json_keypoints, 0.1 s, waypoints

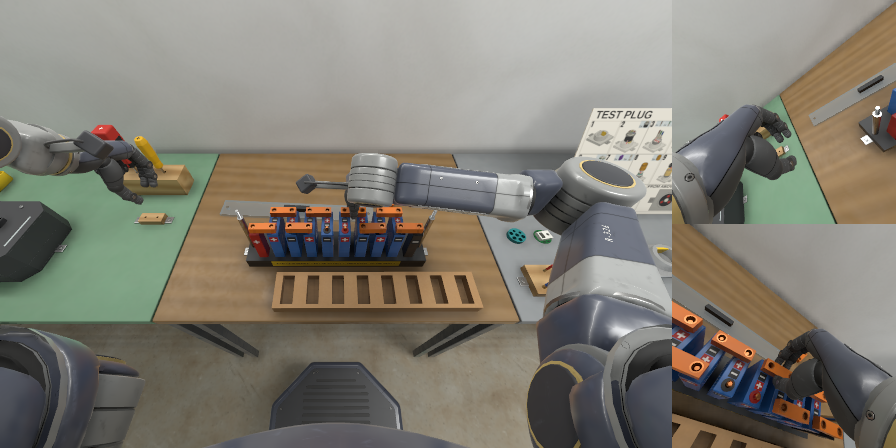R 479 -41 164, 1 0 -100, 100 -4 1, 14, tips 15 32 125, 24 60 126, 6 61 125, -10 43 56, -22 42 51. L 450 382 262, 0 0 -100, -100 0 0, 29, tips 14 -25 124, 24 -69 125, 6 -69 125, -10 -40 66, -21 -39 60. Base. Head 0 54. Camera 106 1 627, 58 0 -81, 0 -100 0
{"right": {"points": [478.6, -40.8, 283.8, 462.3, -40.4, 163.7, 496.1, -41.9, 163.9], "thumb": [14.9, 31.7, 124.5], "index": [24.1, 60.3, 125.7], "middle": [6.2, 60.8, 125.3], "ring": [-10.3, 42.9, 55.8], "little": [-22.1, 42.2, 50.7]}, "left": {"points": [450.1, 382.6, 382.2, 425.2, 382.3, 262.3, 474.3, 382.4, 262.1], "thumb": [14.4, -25.0, 124.3], "index": [23.8, -68.9, 125.5], "middle": [6.0, -69.1, 125.0], "ring": [-10.1, -40.2, 65.9], "little": [-21.0, -38.6, 59.8]}, "base": [0.0, 0.0, 0.000], "head": [-0.001, 0.949]}

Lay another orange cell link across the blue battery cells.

{"right": {"points": [478.4, -40.7, 283.8, 463.1, -40.4, 163.7, 494.9, -41.8, 163.8], "thumb": [15.4, 31.5, 124.4], "index": [24.2, 60.5, 125.6], "middle": [6.1, 61.1, 125.2], "ring": [-10.7, 42.4, 55.6], "little": [-21.7, 42.2, 50.6]}, "left": {"points": [450.2, 382.4, 382.9, 424.9, 382.1, 263.0, 474.2, 381.6, 262.8], "thumb": [14.5, -24.4, 124.3], "index": [23.7, -69.2, 125.5], "middle": [6.0, -68.9, 125.9], "ring": [-10.1, -40.3, 65.7], "little": [-20.6, -38.6, 59.8]}, "base": [-0.2, -0.3, 0.000], "head": [0.006, 0.948]}
